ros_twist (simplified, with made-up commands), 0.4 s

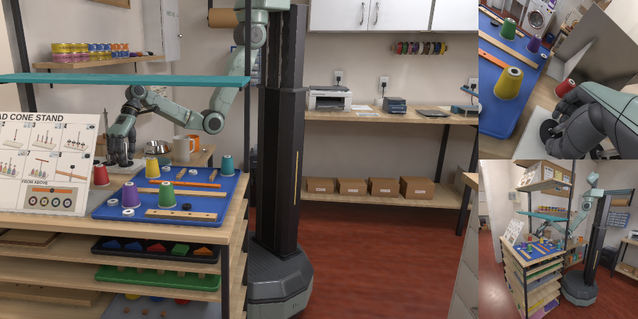R 660 -20 911, 0 0 -100, 84 54 0, 38, tips 19 28 149, 31 85 150, 8 85 150, -14 48 79. Base. Camera 1096 1293 1327, -57 -76 -31, -80 60 0

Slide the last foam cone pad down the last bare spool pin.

twist: {linear: {x: 0.000, y: 0.000, z: 0.000}, angular: {x: 0.00, y: 0.00, z: 0.00}}
gripper: {position: 0.028}
thumb: {thumb_x: -0.001, thumb_y: 0.011, thumb_z: 0.000}
index: {index_x: 0.000, index_y: -0.012, index_z: 0.001}
middle: {middle_x: 0.000, middle_y: -0.014, middle_z: 0.000}
ring: {ring_x: 0.000, ring_y: 0.000, ring_z: 0.000}
cmd_vel: {linear: {x: 0.000, y: 0.000}, angular: {z: 0.000}}
